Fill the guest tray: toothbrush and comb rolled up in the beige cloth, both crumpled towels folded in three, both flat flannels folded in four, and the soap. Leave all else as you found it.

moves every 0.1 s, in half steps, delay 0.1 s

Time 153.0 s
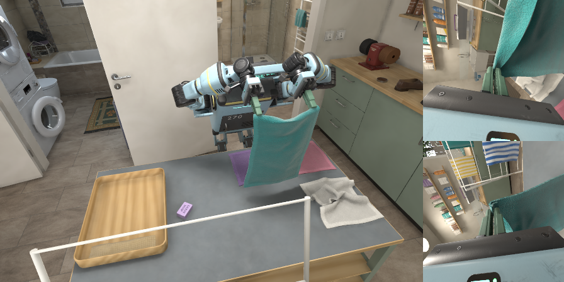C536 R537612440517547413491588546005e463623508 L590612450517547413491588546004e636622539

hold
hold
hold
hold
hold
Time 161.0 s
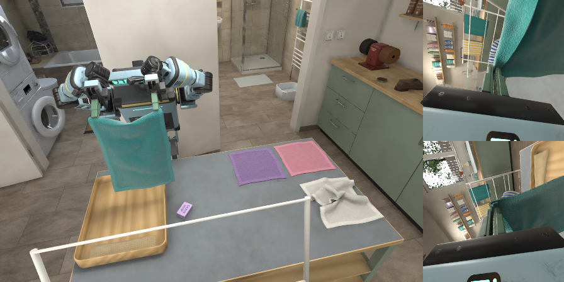C536 R390606437516542411493591541005e323622515 L444606446516542411493591542004e485622541

B495475500
B495477499
B495479499
B496481500
B497483500
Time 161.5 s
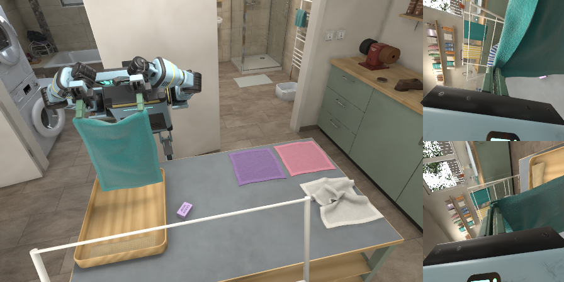C536 R377606438516542411493591541005e309622515 L430606447516542411493591542004e471622541

B497485500
B497488500
B497490500
B498491500
B499493500
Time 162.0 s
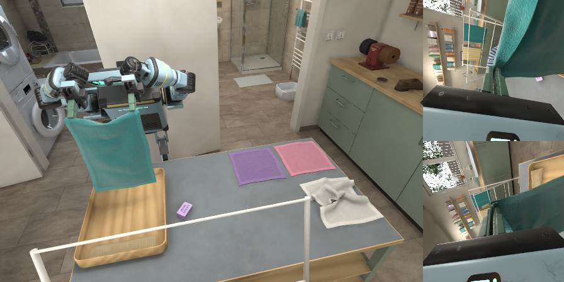C536 R370606438516542411493591541005e302622516 L423606447516542411493591542004e463622542

B499496500
B499498500
hold
hold
hold
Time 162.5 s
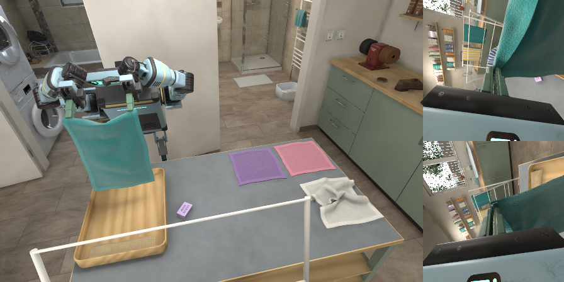C536 R368606438516542411493591541005e299622516 L421606447516542411493591542004e461622542

hold
hold
hold
hold
hold
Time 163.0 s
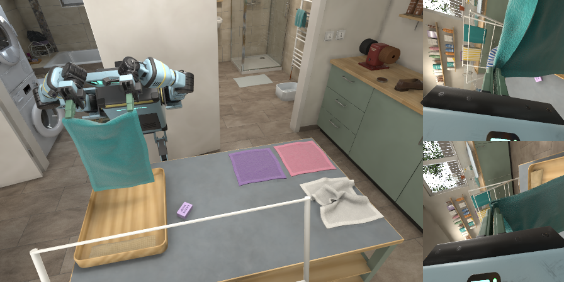C536 R368606438516542411493591541005e300622516 L421606447516542411493591542004e461622542

hold
hold
hold
hold
hold
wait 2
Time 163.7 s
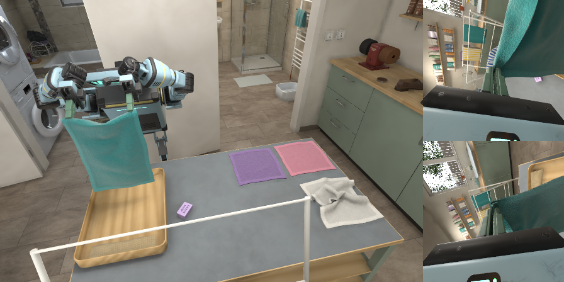C536 R368606438516542411493591541005e300622516 L421606447516542411493591542004e461622542

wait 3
R501504492 L501504492
R505508483 L505508483
R507512471 L507512471
R510514465 L510514465
R509518461 L511518461
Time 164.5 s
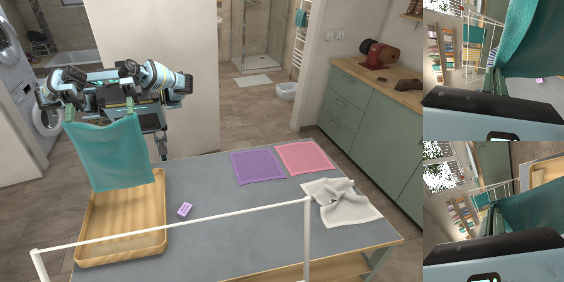C536 R369608434516542411493591542005e301623515 L422608443516542411493591542004e460623540

R511518461502498500500 L511520461502498500500
R508518463 L510520463
R508518467 L510518467
R507518471 L507520471
R508520475 L506518475500500500500
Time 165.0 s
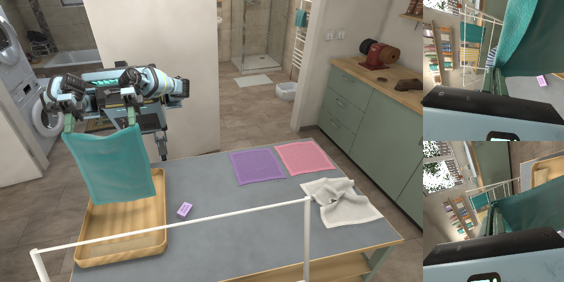C536 R372613424516543411493590543005e308626513 L425613433517543411493590543004e455627536

R506520479502500500500 L506520479
R503520482 L503520482502500500500
R502520486502498500500 L503520484
R502520486 L502518486502500500500
R502520488502500500500 L502520488
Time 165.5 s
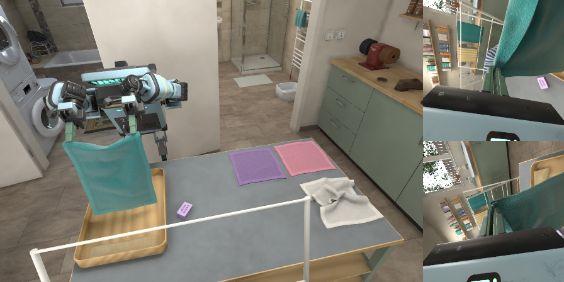C536 R373619418517545412492589544005e311629511 L426619427517545412492589544004e453630534

R504520490504500503500 L502520490504500503500
R501518494 L503520494
R500518500502500500500 L500516500502500500500
R497518508 L498516510502500500500
R495516515504500501500 L497516518504500501500e521498508
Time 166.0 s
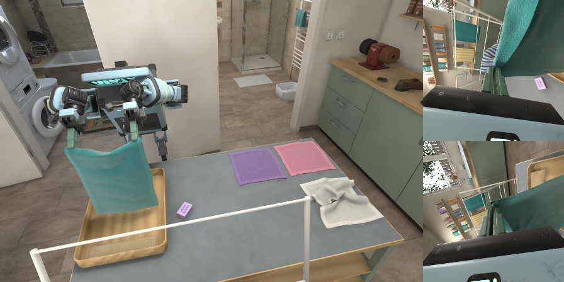C536 R374624417516547413491588546005e312631510 L427624426516547413491588546004e453632533

R496514524 L496516524
R497514530502500500500 L495514528502500500500
R493514529502500500500 L495514530504500501500
R493512527504500501500 L493512529504500501500
R495510528504500501500 L493512527504500501500
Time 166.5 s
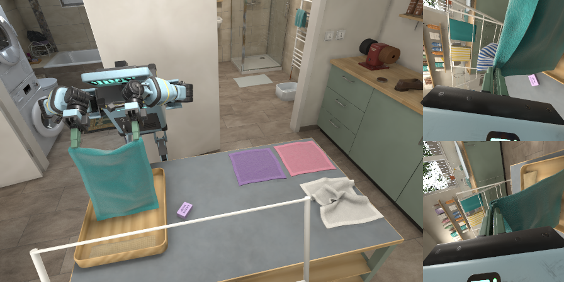C536 R372628424516549414491587548005e305632510 L425628433516550415491587549004e460633535

R495510530504500501500 L495510528504500501500
R495510530504500501500 L497510530504500501500
R493508529506500501500 L495508532504500501500
R495506532 L495508532504500501500
R495508532504500501500 L493508531504500501500
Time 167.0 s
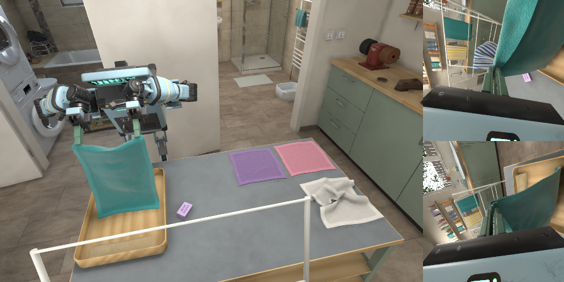C536 R371631432516553416490585552005e299632510 L424631441516552416491585551004e465633537

R493508531504500501500 L495508532506500501500
R495508532506500501500 L494506534e512492510
R495508532 L495506532504500501500e512492510
R495510532504500501500 L495508532504500501500e511494508
R493510529504502501500 L493510529506500501500
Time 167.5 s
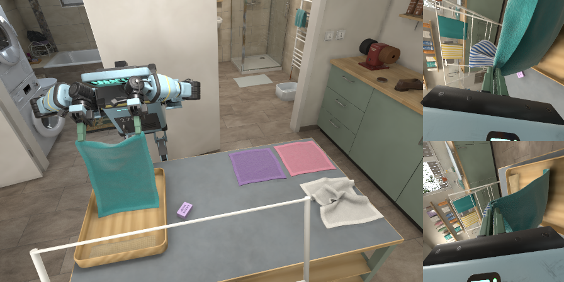C536 R369633441516555418490583554005e294632511 L422633450515556418490583555004e469632539

R493512529506502501500 L493514529506500501500
R495514528508500501500 L495514528508500501500
R495516528512500502500 L497516528510500502500
R495518528512500502500 L495518528512500502500
R495518528512500502500 L493520527512500502500
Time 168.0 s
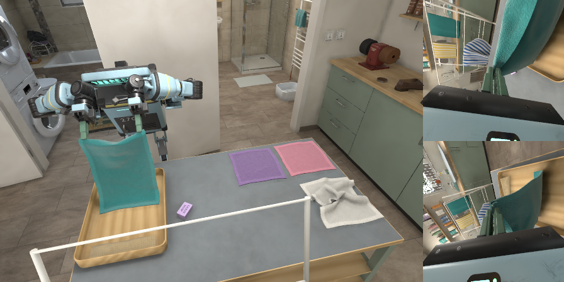C536 R367637448514561422489579560005e291632512 L421636457514561422489579560004e472632541

R494522525512500502500 L494522525512500502500
R496522526512500502500 L496522526512500502500
R496524526512500502500 L496524526512500502500
R496526526512500502500 L496524526512498502500
R496526524510500502500 L496524524510500502500
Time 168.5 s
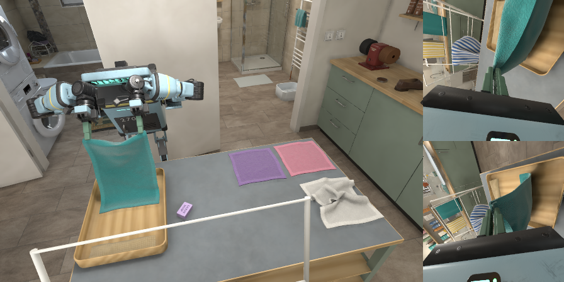C536 R366642455513569428488573567005e289633512 L419642464513569428488573568004e473633541

R495522519510500502500 L497522520510500502500
R497518516508500501500 L497518516508500501500
R498512510506500501500 L498512510506500501500
L499508506
R500502502
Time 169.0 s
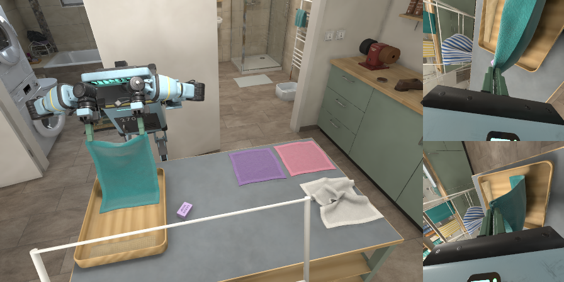C536 R365647460513574434487567573005e288634512 L419647469512574434486567573004e474635541

hold
hold
hold
hold
hold
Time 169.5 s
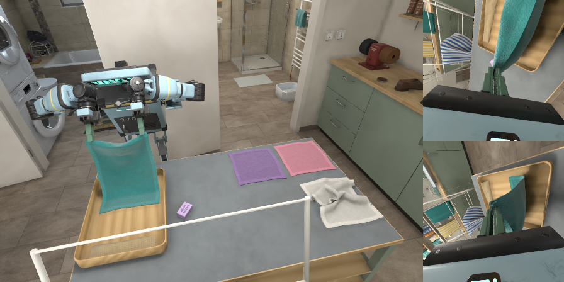C536 R365648460513574434487567573005e288634512 L419648469512574434486567573004e474635541

hold
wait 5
R500502500 L500502500
R500506500 L500506500
R500512498 L500512498e504500503
R501514496e498498502 L501514496
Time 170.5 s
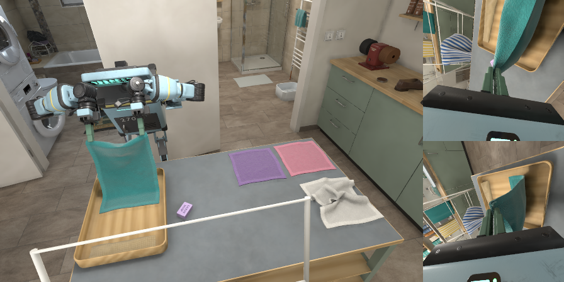C536 R365648460513574434487567573005e288634511 L419648469512574434487567573004e474635541

R501516494e498502500 L503514494
R501516492 L503516492
R502518486502500500500 L502518486502500500500
R503516480 L503518480
R504516476 L504516476
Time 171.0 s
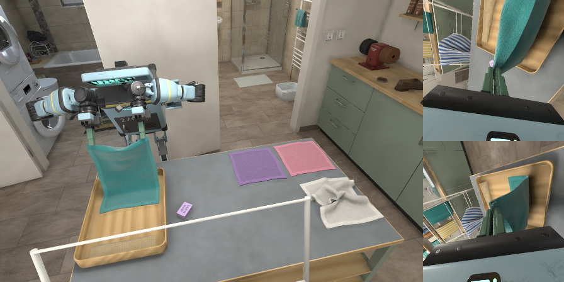C536 R366652458512575435487566573005e288636511 L419652467512575435486566574004e475636540

R504516474502500500500 L504516474502500500500
R504518476 L504516476
R504520478502500500500 L504520478502500500500
R504520478504500503500 L504520478504500501500
R506518479 L504520478
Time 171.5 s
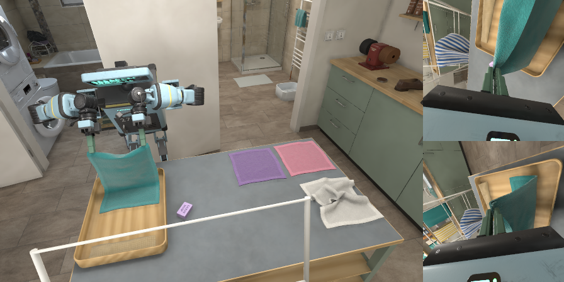C536 R367657452512576436486565575005e290639509 L420657460512576436486565575004e473640538

R506520477504500501500 L506520479502500500500
R504522476 L506522479504500501500
R504522478504500501500 L504522476504500501500
R504522478 L504522476504500501500
R504522478504500501500 L504520478504500501500
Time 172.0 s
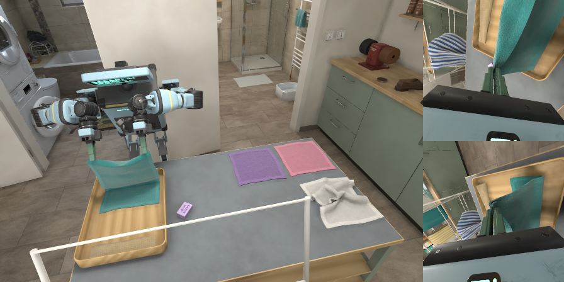C536 R368663445511578439486562577005e294642507 L421663454512578439486562577004e471643536

R504522478504500501500 L504522478
R504522476504500501500 L504522478502500500500
R504522476 L504522478504500501500
R504522478502500500500 L506522479504500501500
R504522478502500500500 L506522479
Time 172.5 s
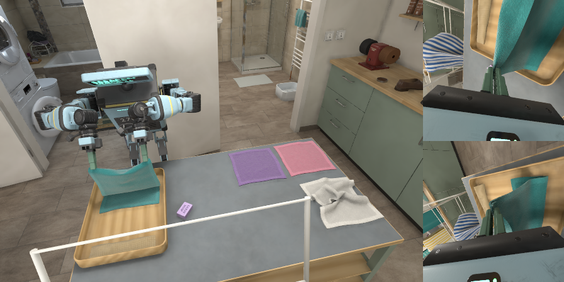C536 R369669439511580441485560579005e297645506 L422669448511580441485560579004e468646533

R504520478502500500500 L504520478502500500500e489504494
R506522479502500500500 L502522478
R503522480502500500500 L504522478502500500500
R504522478 L506522479
R504522478502500500500 L504522478
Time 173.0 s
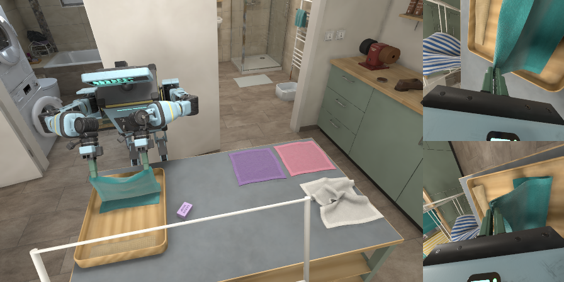C536 R370675433511582443485558580005e301648504 L424675442511582443485558580004e465648531

R506522479 L504522478502500502500
R504522478 L504522478
R503522480502500500500 L503522480
R503522482 L503522480
R503520482 L505518483502500498500
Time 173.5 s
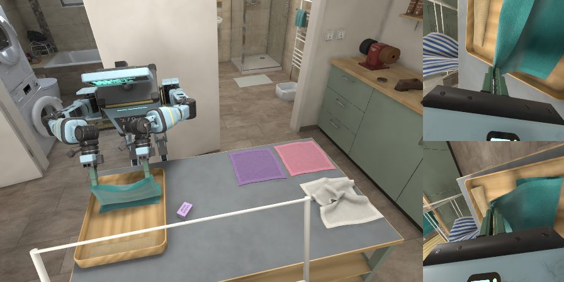C536 R371681427511582444485557581005e306651503 L425681436510582444485557581004e462652529

R502514486 L504514487
R502508490 L502510490
R501504496
hold
R500500500 L500500500
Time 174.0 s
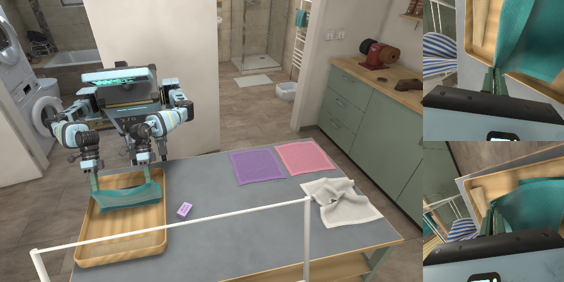C536 R372684424511583445485556581005e308653503 L426685433511583445485556582004e459654528

hold
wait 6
R499502496502500500500 L499502496
R500504490 L498504489
R498510486 L498508486502500500500
R498514486 L498512486
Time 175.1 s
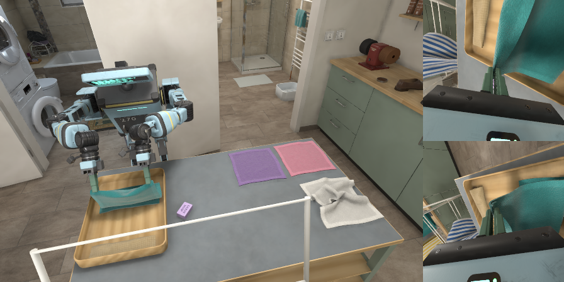C536 R372685423510583445485556582005e309653503 L425685432511583445485556582004e458654527

R498516487502500500500 L498516487
R500516490 L498518489502500500500
R499520496506500501500 L499522496506500501500
R497526504510500502500 L497526504510500504500
R498528510511500504500 L498528510511500504500
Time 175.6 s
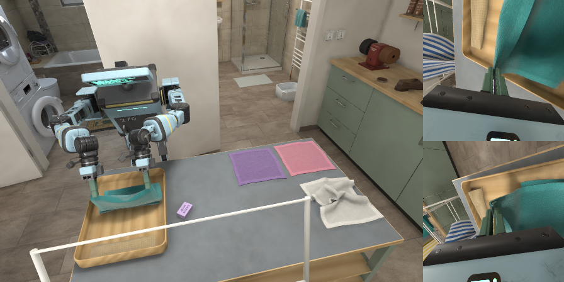C536 R371689420510584447485554583005e312656502 L425690429510585448485553583004e453656526

R498528512511500504500 L498528512512500502500
R497528516512500502500 L497528516512500502500
R495526517512500502500 L497526518512500502500
R497526520512500502500 L497526520512500502500
R496526524514500502500 L496526524514500502500e504502503
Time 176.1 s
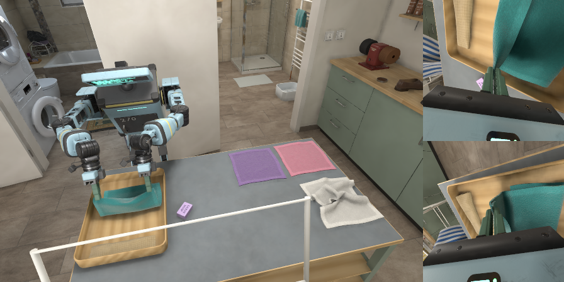C536 R371697423508590457484544588005e314658502 L424697432508590457483544588004e452660525

R496526526514500502500 L495526528514500502500
R493524527512500502500 L495522528512500502500
R495524530512500502500 L495524530512500502500
R495522528512500502500 L495524528512500502500
R495524528512500502500 L495524528512500502500
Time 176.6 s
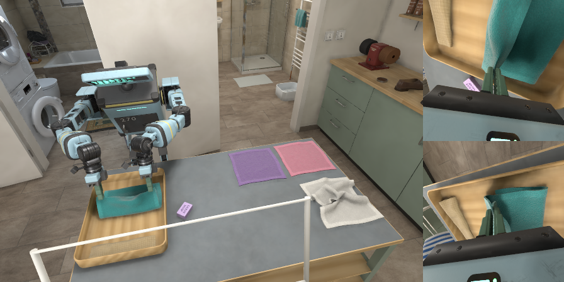C536 R370704431506594468483533593005e311661502 L423704439506594468483533593004e455661525

R493524527514500502500 L495522528514500502500
R493522527514500502500 L495520528514500502500
R495520528514500502500 L493522527514500502500
R495520528513500504500 L493520527514500502500
R495520528513500504500 L495520528514500502500
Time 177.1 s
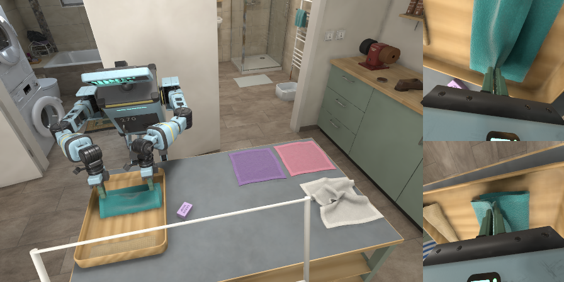C536 R368710438504598479482521596005e310663502 L422710447504598479482521596004e456664526

R496520526514500502500 L498518526514500502500
R496518524514500502500 L496518524514500502500
R494516521514500502500 L494518521512500502500
R496516522512500502500 L494516521512500502500
R497514518512500502500 L497512518512500502500
